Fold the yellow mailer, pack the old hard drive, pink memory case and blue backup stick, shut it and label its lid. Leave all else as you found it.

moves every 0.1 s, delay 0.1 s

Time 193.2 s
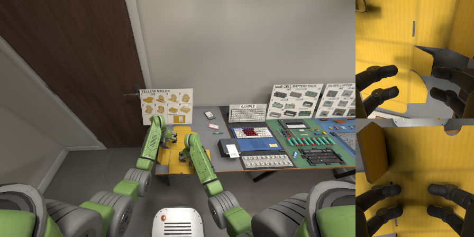C548 R519698336499600501400499503037t518474631i518527631m482526631r482474630e544636262 L484687366520597510402520499046t518530628i518468631m482468631r482532631e459633285

Lt500498502
Lt500499503
Ri500500501m500500499
Ri500499500 Lt500499503
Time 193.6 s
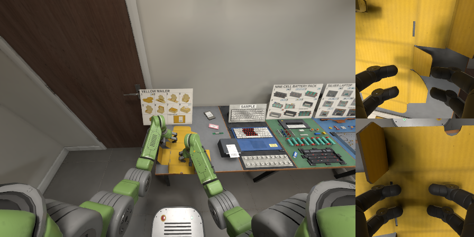C548 R520698336499600501400499503038t518474631i518528631m482526631r482473630e545636262 L484687366520598510402520499046t518530629i518468631m482468631r482532631e459633285

Lt500499503
hold
Ri500499500 Lt500499502
Rm500500501 L505503498500499499500
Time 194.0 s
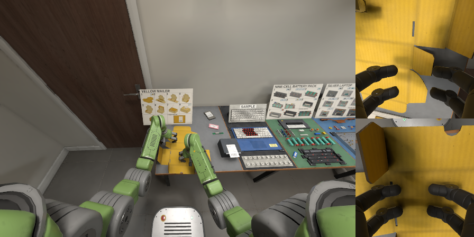C548 R520698336499600501400499503037t518474631i518527631m482526630r482473630e545636262 L484687366519598510402520499049t518532631i518468631m482468631r482532631e459633285

Rt500499502 L510498497500497498500t500497501
Ri500499500 L516494497500495498500
Rr500499503 L519495497500494496500t500495501
Ri500498501 L521499497500494494500
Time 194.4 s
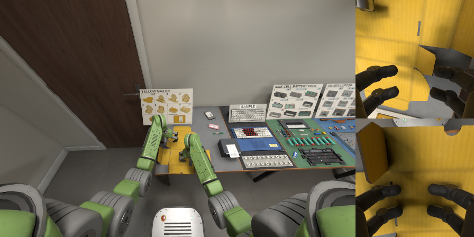C548 R520698336499600501400499503037t518474631i518527631m482526631r482473630e545636262 L487685367520597511402520496049t518533631i518468631m482468631r482532631e460632285

Ri500499500 L523505497501494492500
L524510497501494491500
L521517497501495493500t500505503
L517518500t500503500
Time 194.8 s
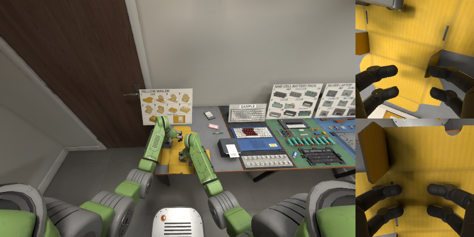C548 R519698336499600501400499503035t518475631i518526631m482526631r482475631e544636262 L497686366529595514406531487045t518529632i518468631m482468631r482532631e461634283

Ri500501500 L511520499501498499500
Rt500498501r500497502 L506517499t500502499
L503511499t500502500
hold
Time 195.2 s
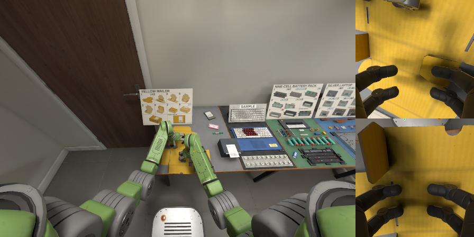C548 R519698336499600501400499503035t518475631i518526631m482526631r482474631e544636262 L501694366530594515406532485047t518531632i518468631m482468631r482532631e462634282

Lt500502501
Rt500498502
Rm500501500 Le499504500
hold
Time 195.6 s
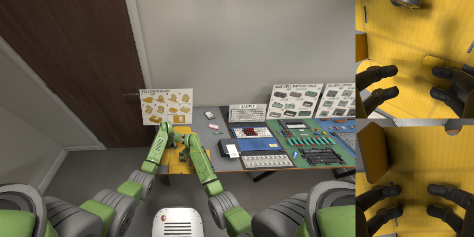C548 R519698336499600501400499503036t518474630i518526630m482526631r482474630e544636262 L502694366530594516406532485048t518532631i518468631m482468631r482532631e462634282

Rr500497503
hold
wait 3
L501503498499506500500t500501502
L502504498497512501500
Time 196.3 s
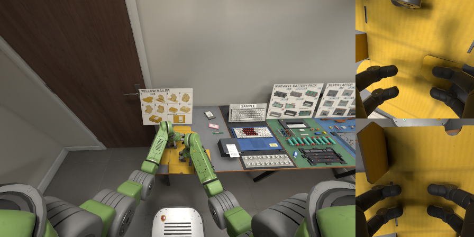C548 R519698336499600501400499503036t518474630i518526630m482526631r482474630e544635262 L502693366530594516406532485048t518532631i518468631m482468631r482532631e462634282

L502506498496514501500
L503506498497513501500t500501502
L502505498498508500500
hold
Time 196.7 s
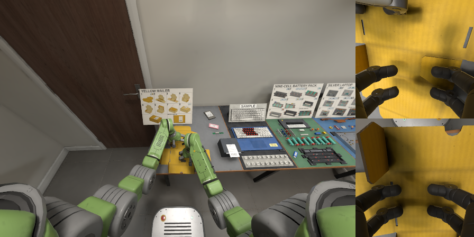C548 R519698336499600501400499503036t518474630i518526630m482526631r482474630e544635263 L503694365530595506405530500047t519530630i518468631m482468631r482532631e463631288

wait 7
Rr500497503
hold
hold
Rt499498502
L500501500501501499500
L499484500501502498500
Rt500498503 L495465499500503499500t500497501i500503500m500503500r500497500
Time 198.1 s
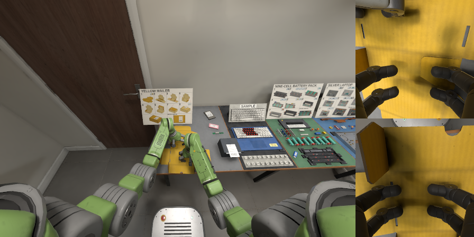C548 R519698336499600501400499503036t518474630i518526630m482526631r482474630e544635263 L503694365530595504405530503047t519530631i518468631m482468631r482532631e463631289

L487457494t500496499i500505500m500505500r500495500
L478464486499502501500m500505500r500495500
L469478478498501503500t500498498i500502499m500502499r500498499
Rt500497502 L462490473498501504500t500494497i500508497m500508497r500492497
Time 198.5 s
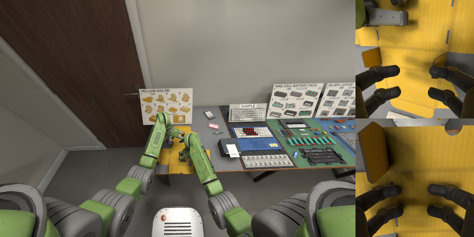C548 R519698335499600501400499503036t518474631i518526631m482526631r482474631e544635262 L497679362530595504405530506040t518528631i518472631m482472631r482528631e461631285

L458497470498500504500t500499499i500503499m500503499r500498499
L457498469497500504500t500497499i500508498m500508498r500493498
Rt501497502 L457497469497500505500t500502502i500498502m500497502r500503502
Rr500497503 L460497472497500505500r500503502
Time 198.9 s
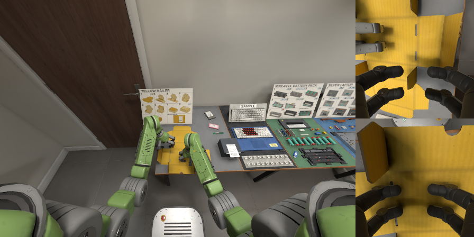C548 R519698336499600501400499503036t518474631i518526631m482526631r482474631e544635262 L480676350526597502403525505032t518525629i518477629m482477629r482523629e455635275

L476498482t500502501
Rt500498502 L492499493
Li500499500
hold
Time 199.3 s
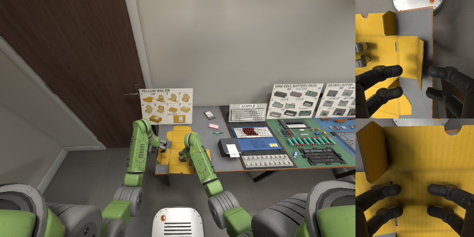C548 R519698336499600501400499503037t519473631i518526631m482526631r482474631e544635262 L469676342522598500403522505036t518526631i518475631m482474631r482526631e452636269

hold
Rt500498501
L500500500
Rt500499501
L500501500
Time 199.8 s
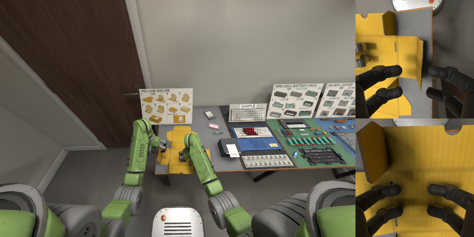C548 R519698336499600501400499503036t519474630i518526630m482526631r482474631e544635262 L469676342521598499402521505036t518526631i518474631m482474631r482526631e452636269

hold
hold
hold
L501512498500500498500
Ri500499500 L502524497500500496500
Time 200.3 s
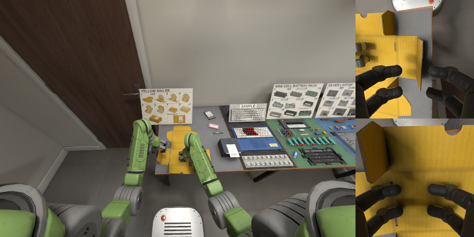C548 R519698336499600501400499503036t519474630i518526630m482526631r482474630e544635262 L469676342521598499402521505036t518526631i518474631m482474631r482526631e452636269

L502526498500500496500
L501522499
Rt499499501 L500519499500499498500
L500516499
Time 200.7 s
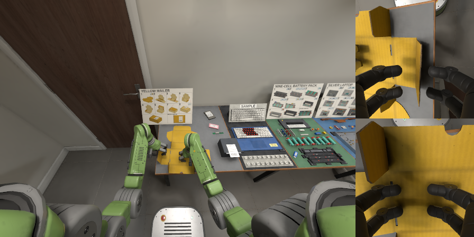C548 R519698336499600501400499503036t519474630i518526630m482526631r482474630e544635262 L470687341526597498404526505036t518526631i518474631m482474631r482526631e452639267

L500509499
hold
Rt500500501i500501500
Lt500497500i500503500m500503500r500497500
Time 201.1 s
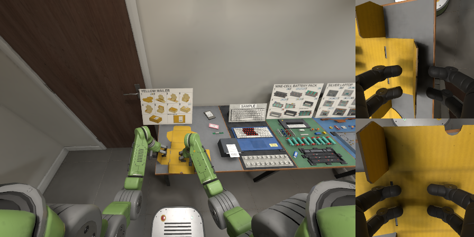C548 R519698336499600501400499503036t518474630i518526630m482526631r482474630e544635262 L470690341527596498404527504036t518526631i518474631m482474631r482526631e452639266

L501500500t500494500i500505500m500505500r500495500
Lt500495500i500505500m500505500r500495500
Lt500497500i500505500m500505500r500495500
Lt500498500i500505500m500505500r500495500
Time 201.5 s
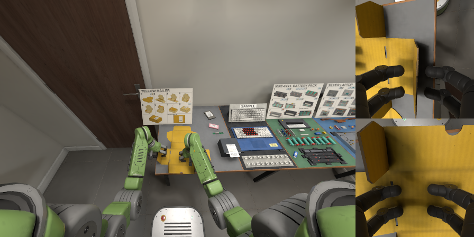C548 R519698336499600501400499503036t518474630i518526630m482526631r482474630e544635262 L470690341527596499404527504027t518521631i518478631m482478631r482522631e451639266

Rt501499501 Lt500498500i500505500m500505500r500495500
Lt500497500i500505500m500505500r500495500
Lt500497500i500505500m500505500r500495500
Ri500500501 Lt500496500i500505500m500505500r500495500
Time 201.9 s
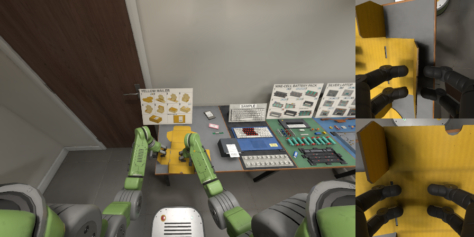C548 R519698336499600501400499503036t519474630i518526630m482526631r482474630e544635262 L470690341527596499404527504019t518519631i518484631m482483631r482516631e452639266

Lt500496500i500505500m500505500r500495500
Lt500496500i500505500m500505500r500495500
Lt500496500i500505500m500505500r500495500
Lt500496500i500505500m500505500r500495500
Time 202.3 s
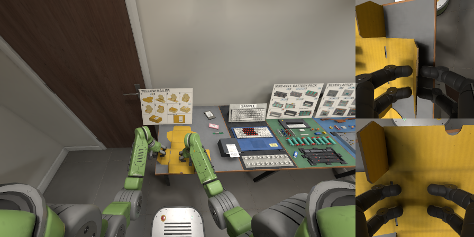C548 R519698336499600501400499503036t519474630i518526631m482526631r482474630e544635262 L470690341527596499404527504009t518514631i518490631m482489631r482510631e452639266

Lt500496500i500505500m500505500r500495500
Lt500495500i500500499m500501500r500500499
Lt500495500i500500499m500500499r500500499
Rt499500501 Lt500500499i500502499m500502499r500498499
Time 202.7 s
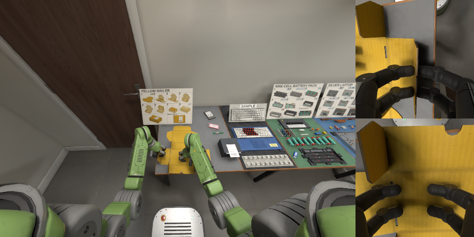C548 R519698336499600501400499503036t519474630i518526631m482526631r482474630e544635262 L470690341527596499404527504000t518509631i518493632m482493632r482508632e452639266

Lt500499498i500506497m500506497r500494498
L501498500t500497497i500509495m500509495r500492496
L504491500501500505500i500509495m500509495r500491495
Rr500496504 L508484499501500510500i500508496
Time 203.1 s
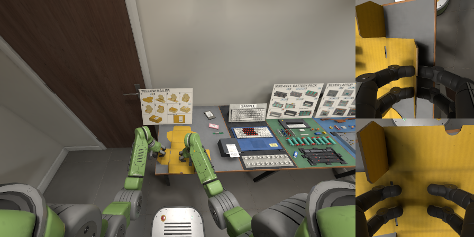C548 R519698336499600501400499503035t518474630i518526631m482526631r482474630e544635262 L470690341527596499404527504000t518508630i518494631m482494631r482508631e452639266

L512482499500500512500
L514483499500500512500m500507496
Rt500499500 L516484499500501510500
L517486498500501508500
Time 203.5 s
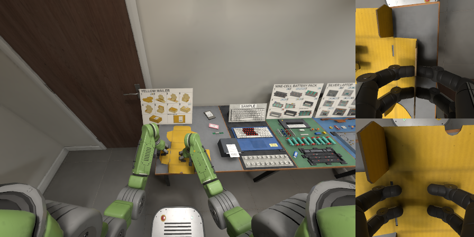C548 R519698336499600501400499503035t518474630i518526631m482526631r482474630e544635262 L474683341511599500401511504000t518508630i518494631m482494631r482508631e455638267

L518489498500500506500
Rt501499501 L519491498500500504500
L520493498
L519495499
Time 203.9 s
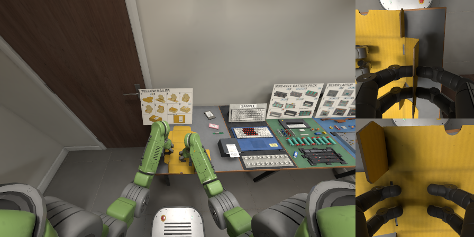C548 R519698336499600501400499503036t518474630i518526631m482526631r482474630e544636262 L481678341501600500400501504000t518508630i518494631m482494631r482508631e459636270

Ri500501501 L512498499
L505500499
L501500499
hold
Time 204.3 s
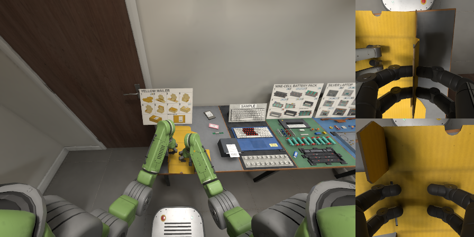C548 R519698336499600501400499503036t519474630i518526631m482526631r482474630e544635262 L486677341501600500400501504000t518508630i518494631m482494631r482508631e461635271

Ri500501500
L498501499t500495497i500510493m500511493r500488493
L491502500t500489493i500519486m500519486r500479486
Rt499499501 L482504500500501499500t500483487i500527476m500527476r500471476
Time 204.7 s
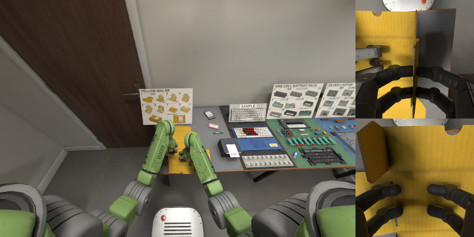C548 R519698336499600501400499503036t519474630i518526630m482526631r482474630e544635262 L486677341501600500400501504000t518508630i518494631m482494631r482508631e460635271

L478507500500501496500t500482486i500528475m500528475r500470474
L478510500499500493500
R500503498 L479511500499500491500
R499501498i500501501 L479511500500500491500
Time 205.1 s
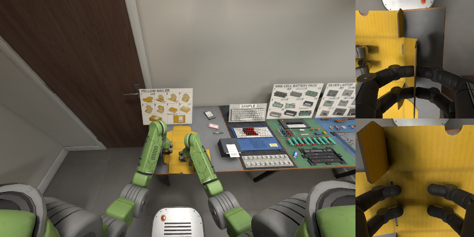C548 R519698336499600501400499503036t518474630i518526630m482526631r482474630e544635262 L478679341507600499400507504000t519507630i518494630m482494630r482508631e457636269

R491501499r500495503 L478507500
R482502501499498501500i500500501 L478502500500499499500
R479502502t501501499 L477499500500498500500
R478502502500498500500 L477499500500498500500
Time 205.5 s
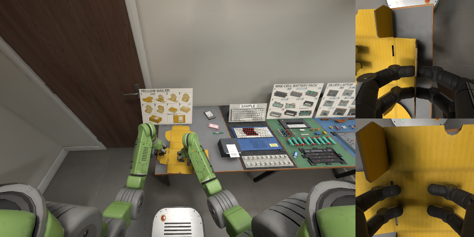C548 R515697336498600500400498502037t518473631i518526631m482526631r482474631e543635263 L469683341515599499401515503000t519507630i518494631m482494631r482508631e453638267

R478503502500497500500r500496502 L477499500500498500500
R479502502 L478499499500498501500t500486490i500523482m500523482r500476482
R487502500i500501500r500497502 L487499499t500495497i500509495m500509495r500491495
Lt500501500i500500501m500500501r500500501
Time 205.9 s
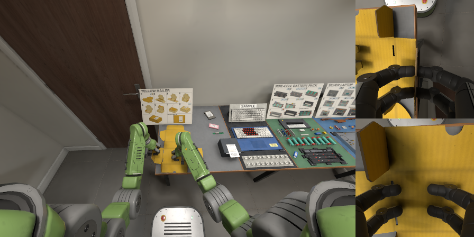C548 R506697337499600500400499499035t519474630i518526631m482526631r482473631e540634267 L459683341516599500401516500000t519507630i518494631m482494631r482507631e451638266

Rr500497501 L500499500t500502500i500499500m500499500r500501500
Rr500498501 Li500498500m500498500r500502500
Lt500502499i500498499m500498499r500502499
Lt500505500i500493499m500493499r500505499
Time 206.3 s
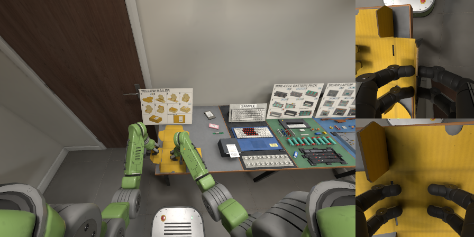C548 R505697337498600500400498499036t519474630i518526631m482526631r482473631e539634267 L458683341515599500401515499001t519509630i518492631m482492631r482509632e450638266

Ri500499500r500499501 Lt500511500i500488499m500488499r500510499
Lt500515501i500484500m500484500r500514500
Li500487500m500487500r500512500
Lt500506501
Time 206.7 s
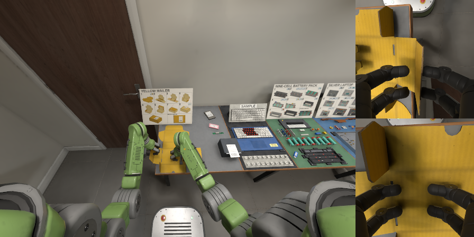C548 R505697337498600500400498499036t519474630i518526630m482526631r482473631e539634267 L458683341515599500401515499022t519520631i518482630m482482630r482518631e451638266

R500501499
Rr500500501 Lt500500499
Lt500500499
R500498499 L500497499
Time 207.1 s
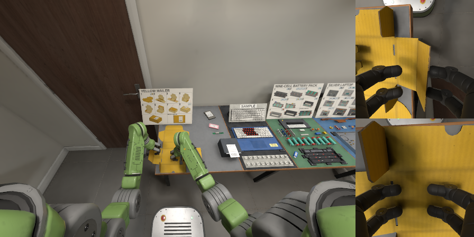C548 R505697337498600500400498499035t519474630i518526630m482526631r482473631e539634267 L458683341515599500401515499036t519526631i518474630m482474631r482526631e451638266

R500483499 L500486499
R502467499500499501500t500497500i500504500m500503500r500497501 L502475499t500497500i500503500m500503500r500497500
R514463502500499502500t500494500i500506500m500506500r500495499 L509472499t500491500i500508500m500508500r500491500
R527469505500500504500m500505500 L518475499t500488500i500512500m500512500r500488500
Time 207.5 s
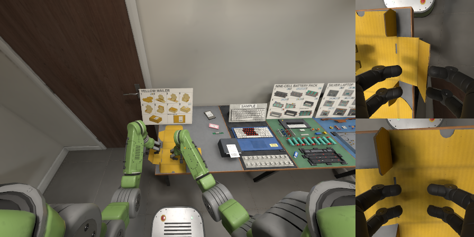C548 R505691337498600500400498498037t519474630i518526630m482527631r482472632e540633267 L458677341515599500401515499035t519526630i518474630m482474631r482525631e451636266

R540478508499501506500e506498501 L531484499500500501500i500510500m500510500r500495500e508491505
R547485510499501507500e515495501 L543493500500500502500t500495500i500505500m500505500r500495500e506496502
R550488511500500508500i500501500 L548497500500500502500t500501500i500503500m500503500r500497500
R547490510500500507500 L545497500500500502500t499500500
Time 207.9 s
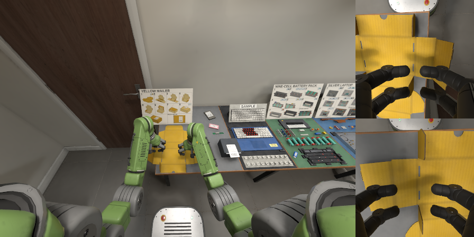C548 R520681341489599500401489499047t519468630i518531631m482532631r482468631e545632267 L471671341514599500401514499012t519514630i518486631m482486631r482516631e454634269

R530493506500500504500 L528499499t500502500i500502499m500503499r500498499
L509499498t500497498i500508496m500508496r500492496
Lt500499499i500501499m500501499r500498499
Lt500499501i500498501m500498501r500501501
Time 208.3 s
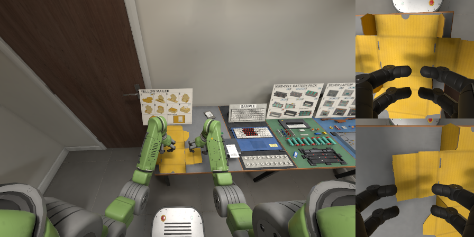C548 R533679343482598500402482499048t519468630i518532631m482532631r482468630e548631267 L482671341511599500401511499010t518514630i518489629m482489629r482512630e457634270

hold
hold
R501499500
R500500501
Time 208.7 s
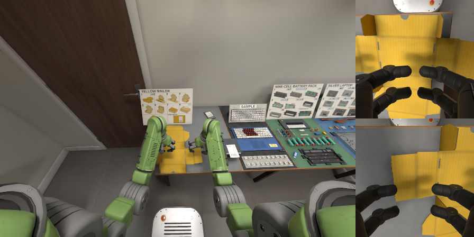C548 R533679344483598500402483499048t519468630i518532631m482532631r482468630e549631268 L483670341512599500401512499010t518514631i518487630m482488630r482512630e458634270

hold
hold
hold
R506514494500501497500 L500518499
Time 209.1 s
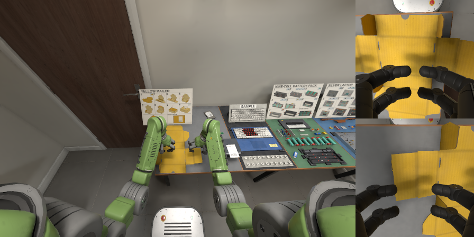C548 R533679344483598500402483499048t519468630i518532631m482532631r482468630e548630268 L483670341512599500401512499011t518514631i518487630m482488630r482513631e458634270

R512528491500501495500 L500538499
R511531492500500495500 L500546498
R507525495500500496500 L500543498
R503520497500500497500 L499537498
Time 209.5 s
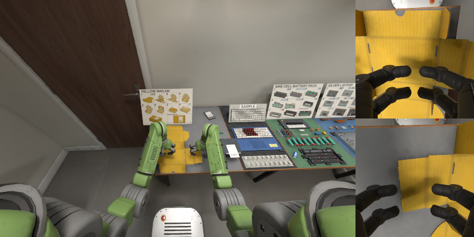C548 R536688342488599500401488499048t519468630i518532631m482532631r482468630e548633265 L482683341511599500401511499011t518513631i518487630m482487630r482513631e457638268

R500517498501500498500 L499530498
R500516498501500498500 L499523498
R499516498 L500518499
R496509499 L500510499500500499500
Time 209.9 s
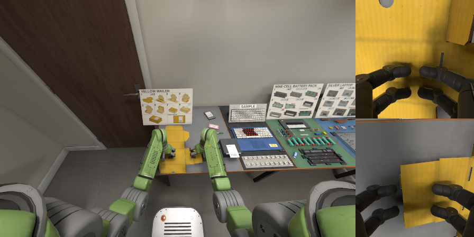C548 R537696341491600500400491499048t519468630i518532631m482532631r482468630e548635264 L482697341512599500401512499011t518513631i518487630m482487630r482513631e456640266

R494502500 Lt500500501
R494501499r500500501
R495500499500500499500t499500501 Lt500501502r500502502
R495498499500500493500
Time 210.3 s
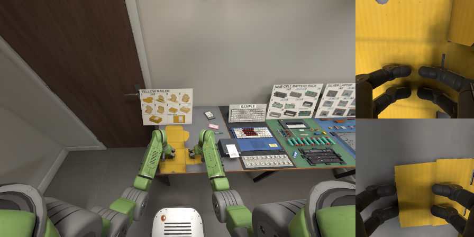C548 R536699342492600500400492499049t519467630i518532631m482532631r482467630e548636265 L482698341512599500401512499009t518512629i518487630m482487630r482512629e456640267

R495496499499500486500t499502500
R495492500500500482500t500503500 Lr500503502
R494490500500500485500t500504499r500502500 Lt500502503r500503503
R494487500500500497500
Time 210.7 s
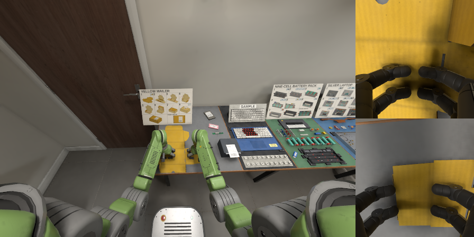C548 R535697341510600500400510499051t518465632i518532631m482532631r482466631e545635266 L482698341512599500401512499009t518512629i518487630m482487630r482512629e456640267

R494486500500500509500t500506498r500503499 Lr500503503
R496491500500500510500r500504498
Rt501506498 Lt500502503r500503503
R497499500t501506498 Lr500503503
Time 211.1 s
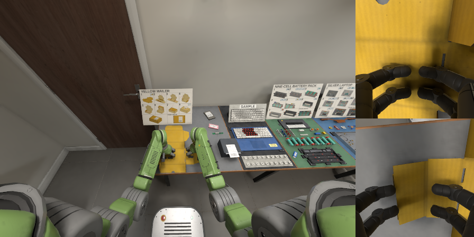C548 R533692341506600500400506499050t518466631i518532631m482532631r482467631e545634266 L482698342512599500401512499010t518513630i518487630m482487630r482512630e456640267

hold
Rt500506498 Lr500504503
Rt500506499
Rt500507499
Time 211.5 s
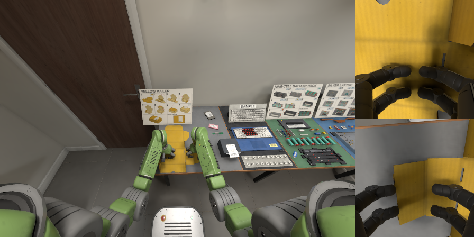C548 R533692342506600500400506499049t519466630i518532631m482532631r482468630e545634266 L482698342512599500401512499010t518513630i518487630m482487630r482513630e456640267

R496497499500501505500t500507500
R494493499500501511500
R491490499500500515500
R488489499500500516500t500507500 Lt500501503
